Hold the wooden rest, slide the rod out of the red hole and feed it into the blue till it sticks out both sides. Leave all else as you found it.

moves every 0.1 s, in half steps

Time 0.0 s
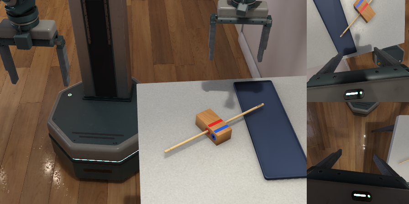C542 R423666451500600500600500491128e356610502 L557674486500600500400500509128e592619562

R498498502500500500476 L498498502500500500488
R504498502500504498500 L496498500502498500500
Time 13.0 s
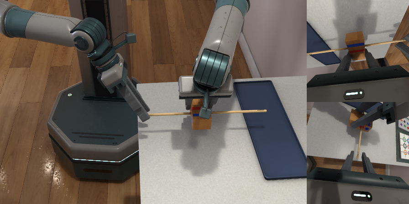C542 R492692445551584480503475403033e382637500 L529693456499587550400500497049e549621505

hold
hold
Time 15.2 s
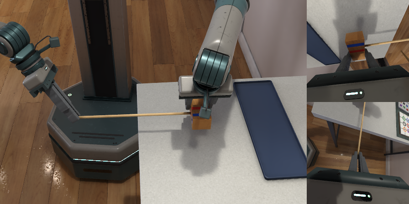C542 R442693444551583479502475403006e338640505 L529693456499587550400500497049e549621505

R446498496
R471498490
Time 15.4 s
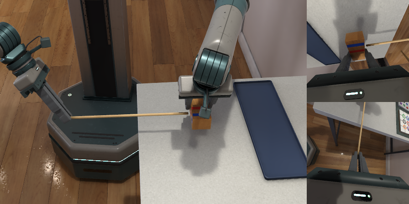C542 R438693443551584480503475403006e334640506 L529693456499587550400500497049e549621505

R489496481
R500496474
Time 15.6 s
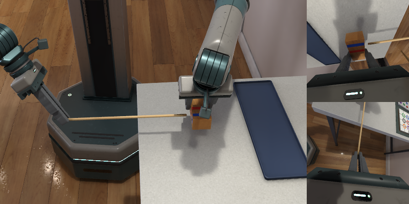C542 R437693441551584480503475403006e334640506 L529693456499587550400500497049e549621505

R506494474
R507496480
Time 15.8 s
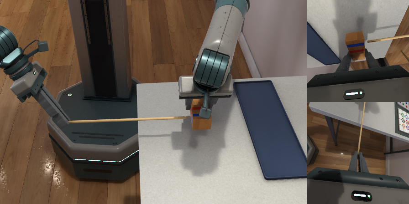C542 R438693439551584480503475403006e336640506 L529693456499587550400500497049e549621505

R507496488
R506496496
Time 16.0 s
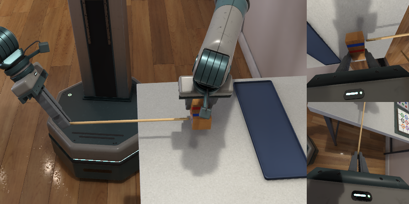C542 R439692437551584480503475403006e338640505 L529693456499587550400500497049e549621505

hold
hold
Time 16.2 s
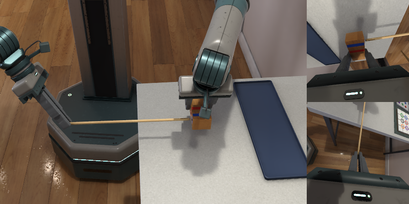C542 R439692437551584480503475403006e338639505 L529693456499587550400500497049e549621505

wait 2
R500500502
R502500500
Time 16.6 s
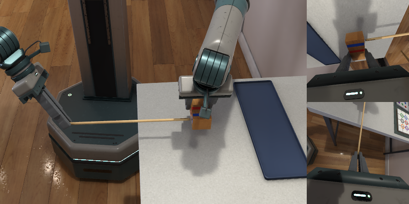C542 R439692437551584480503475403006e338639505 L529693456499587550400500497049e549621505

R506500500
R510498501
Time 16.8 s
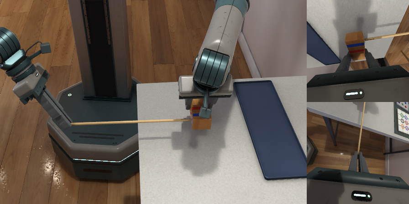C542 R440693437551584480503475403006e339640505 L529693456499587550400500497049e549621505

R512498503
R510498503
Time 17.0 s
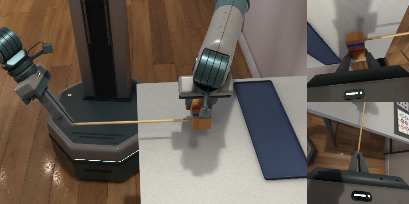C542 R441693437551584480503475403006e340640504 L529693456499587550400500497049e549621505

R506498502
hold
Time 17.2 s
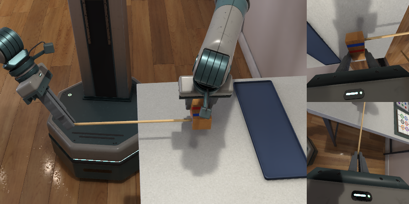C542 R442693437551584480503475403006e341640504 L529693456499587550400500497049e549621505

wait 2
R504496502
R512496503
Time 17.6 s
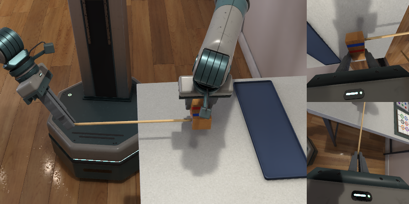C542 R442693437551584480503475403006e341640504 L529693456499587550400500497049e549621505

R524496504
R536498504
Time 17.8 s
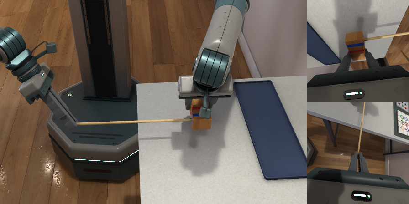C542 R444693437551584480503475403006e342639504 L529693456499587550400500497049e549621505

R552498503
R568496504
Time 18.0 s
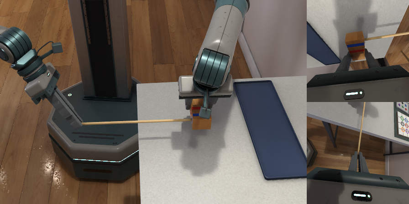C542 R448693437551584480503475403006e346639503 L529693456499587550400500497049e549621505

R580496505
R588496504
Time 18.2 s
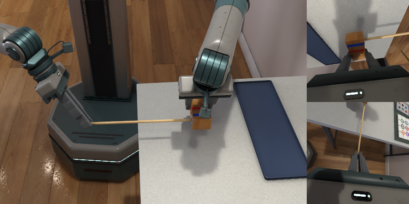C542 R455693437551584480503475403006e352639501 L529693456499587550400500497049e549621505

R594496504
R596496504
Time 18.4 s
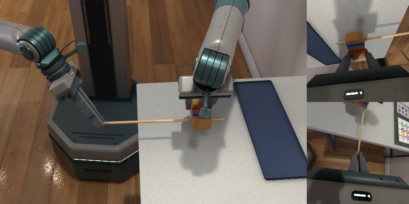C542 R464693438551584480503475403006e359639500 L529693456499587550400500497049e549621505

R596496504
R596496504
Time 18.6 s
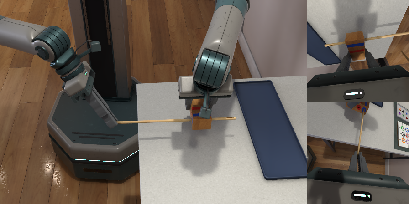C542 R472693438551584480503475403006e368638500 L529693456499587550400500497049e549621505

R590494506
R580494505
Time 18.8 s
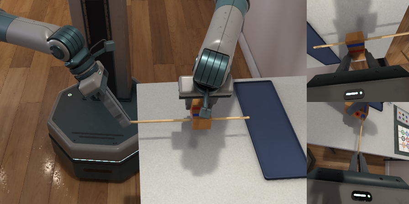C542 R481692438551584480503475403006e376638500 L529693456499587550400500497049e549621505

R562494504
R542496503
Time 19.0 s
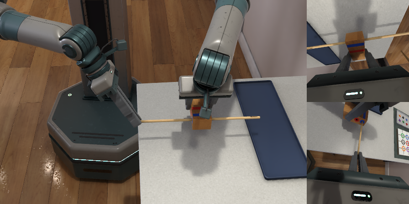C542 R488692438551584480503475403006e383637500 L529693456499587550400500497049e549621505

R520496503
hold
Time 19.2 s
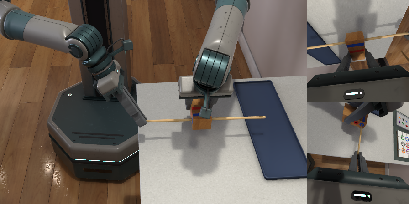C542 R490692438551584480503475403006e385637500 L529693456499587550400500497049e549621505

hold
hold
